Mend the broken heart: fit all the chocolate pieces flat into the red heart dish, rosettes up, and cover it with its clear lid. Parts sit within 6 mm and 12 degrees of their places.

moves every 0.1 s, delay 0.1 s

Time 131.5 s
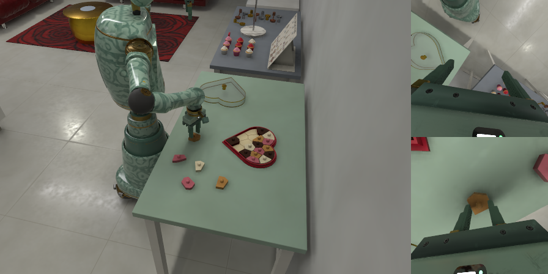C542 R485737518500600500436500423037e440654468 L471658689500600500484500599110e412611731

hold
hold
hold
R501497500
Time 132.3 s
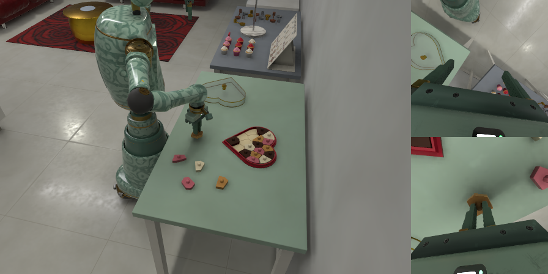C542 R489730517501600500443501418014e439653468 L471658689500600500484500599110e412611731

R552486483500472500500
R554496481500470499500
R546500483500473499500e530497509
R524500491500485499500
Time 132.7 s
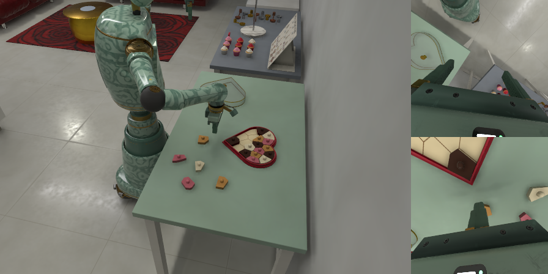C542 R511725509499600501481501402000e450653471 L471658689500600500484500599110e412611731

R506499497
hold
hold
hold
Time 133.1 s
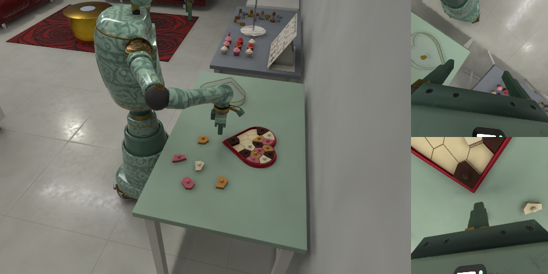C542 R514725508500600501489501401000e454652472 L471658689500600500484500599110e412610731

R495500502500500500538
R488499504
R478499507
R470499509
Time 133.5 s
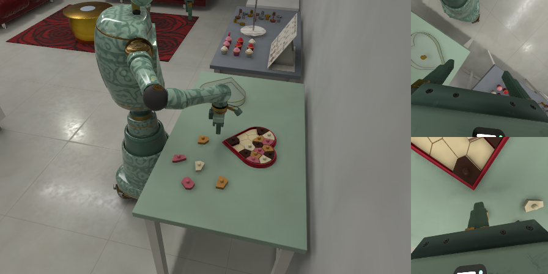C542 R511725509500600500489500401000e452652471 L471658689500600500484500599110e412610731

R465499511
R466499511
R475500508
R484500505500500501500
